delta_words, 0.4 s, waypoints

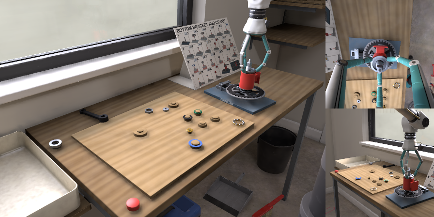R 356 386 1103, 0 100 0, 21 0 -98, 51, tips 0 -32 199, 28 15 199, -28 16 199. Base. Camera 532, 0 46 89, 100 0 0

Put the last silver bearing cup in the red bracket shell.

R near 1 cw 7 close 15t500509498i487493497m513492497 B500500500
